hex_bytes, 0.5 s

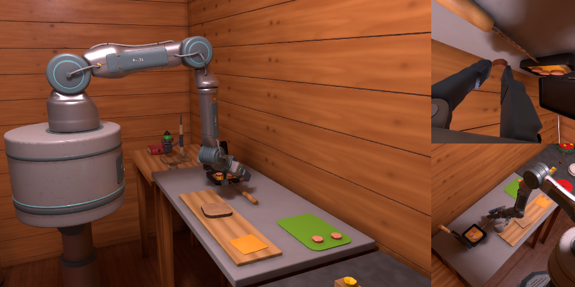R 109 496 1402, 51 56 66, -77 -4 63, 24. Base. Camera 568, 0 24 97, 100 0 0

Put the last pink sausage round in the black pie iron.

7C5D7F9B35A2828665BCE800800800
